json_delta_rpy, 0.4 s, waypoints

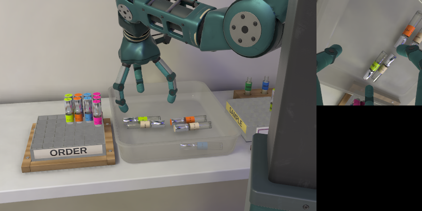R 331 359 60, 2 -12 -99, -89 -45 4, 109, tips 0 -63 153, 54 31 153, -54 31 153. Base. Camera -459 135 427, 88 21 -43, 24 -97 1

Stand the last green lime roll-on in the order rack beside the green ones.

{"arm": {"position": {"x": -3.9, "y": 6.9, "z": -5.0}, "rotation": {"roll": 6.5, "pitch": 0.6, "yaw": -3.7}, "thumb": {"thumb_x": 0.0, "thumb_y": 0.1, "thumb_z": -0.1}, "index": {"index_x": 0.3, "index_y": 0.1, "index_z": -0.1}, "middle": {"middle_x": -0.3, "middle_y": 0.1, "middle_z": -0.1}}}
